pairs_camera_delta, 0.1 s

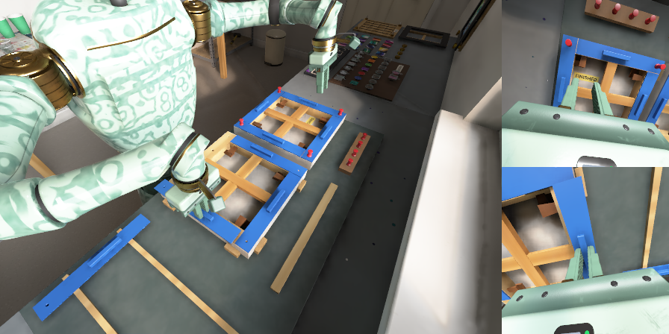R -120 105 544, -2 65 76, -57 62 -54, 11. L 242 -271 762, 17 73 66, -57 62 -54, 26. Base. Camera 562, 1 -65 -76

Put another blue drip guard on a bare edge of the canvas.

R: position x=+6 y=-1 z=+10 rotation rx=+0.0 ry=+0.1 rz=-0.1 grip=-11 | L: position x=+0 y=+0 z=+0 | base forward=+0 left=+0 turn_left=+0.0
